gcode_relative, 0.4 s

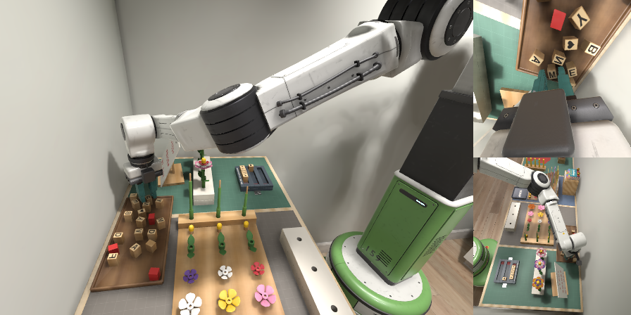R 829 -286 40, 0 0 -100, 94 33 0, 25. Base. Camera 798 305 508, -35 -79 -49, -93 36 8

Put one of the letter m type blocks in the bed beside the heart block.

G91 G1 X0.2 Y-0.9 Z-4.3 A0.0 B0.0 C0.0 S11.0
